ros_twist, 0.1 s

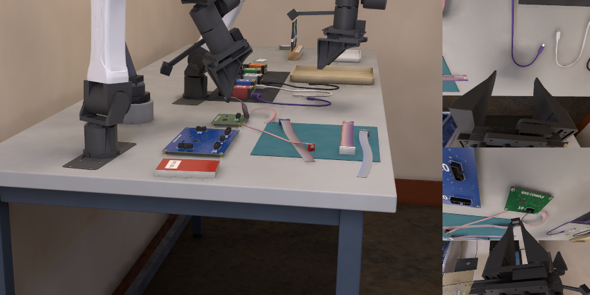R 220 10 74, 41 27 -87, -56 83 -1, 16. L 399 296 111, -5 1 -100, 9 100 0, 75. Camera 644 -1554 378, -26 93 -26, 96 27 1

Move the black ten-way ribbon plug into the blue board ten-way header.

right_twist: {linear: {x: -0.020, y: -0.090, z: 0.015}, angular: {x: 0.05, y: 0.00, z: 1.25}}
right_gripper: {position: 0.006}
left_twist: {linear: {x: 0.000, y: 0.000, z: 0.000}, angular: {x: 0.00, y: 0.00, z: 0.00}}
left_gripper: {position: 0.075}
